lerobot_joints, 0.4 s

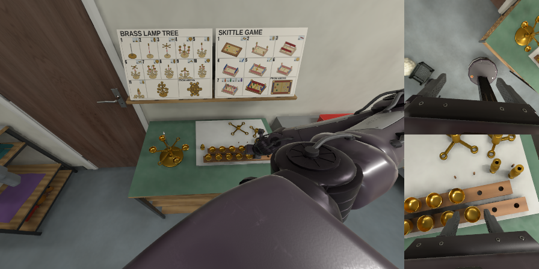R joints 64 107 -119 114 -17 -27 125, 267 -536 80, 30 -27 -91, -68 -74 0, 52. L joints 161 38 -136 110 -81 50 144, 416 231 503, 0 0 -100, 0 -100 0, 110. Torso joints 846. Base. Head -39 50. Camera 114 -50 752, 50 -40 -77, -62 -78 0
{"right_j1.pos": 64.2, "right_j2.pos": 106.6, "right_j3.pos": -118.9, "right_j4.pos": 113.8, "right_j5.pos": -16.6, "right_j6.pos": -27.1, "right_j7.pos": 124.8, "right_grip.pos": 47, "left_j1.pos": 161.4, "left_j2.pos": 37.6, "left_j3.pos": -136.4, "left_j4.pos": 110.4, "left_j5.pos": -80.9, "left_j6.pos": 49.6, "left_j7.pos": 143.7, "left_grip.pos": 100, "t1.pos": 845.6, "forward.pos": 0.0, "left.pos": 0.0, "turn_left.pos": 0.0, "pan.pos": -38.6, "tilt.pos": 50.0}

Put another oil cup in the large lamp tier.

{"right_j1.pos": 62.5, "right_j2.pos": 100.9, "right_j3.pos": -122.6, "right_j4.pos": 109.4, "right_j5.pos": -11.0, "right_j6.pos": -27.1, "right_j7.pos": 126.0, "right_grip.pos": 47, "left_j1.pos": 161.4, "left_j2.pos": 37.6, "left_j3.pos": -136.4, "left_j4.pos": 110.4, "left_j5.pos": -80.9, "left_j6.pos": 49.6, "left_j7.pos": 143.7, "left_grip.pos": 100, "t1.pos": 845.7, "forward.pos": 0.0, "left.pos": 0.2, "turn_left.pos": 0.0, "pan.pos": -38.6, "tilt.pos": 50.0}
